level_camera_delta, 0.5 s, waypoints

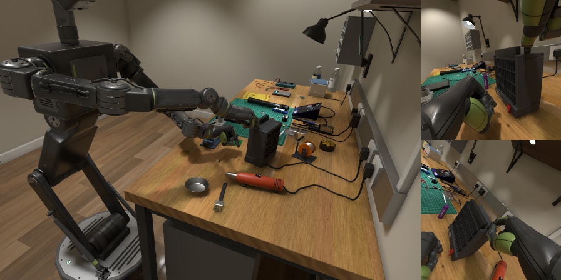R 163 414 868, 37 93 8, 91 -37 17, 0, tips 33 78 95, 28 92 126, 6 40 64, -10 37 59, -22 37 54. L 140 522 956, 68 72 -13, -58 42 -69, 0, tips 21 -44 80, 17 -48 124, 6 -44 75, -10 -40 67, -22 -39 60. Camera 575, 2 47 88, 100 -4 0

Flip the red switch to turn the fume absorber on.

R436436466498500503500t500500500i500510498m500500500r500500501l500500500 L476450546500500500500t500500500i500501500m500500500r500500501l500500500
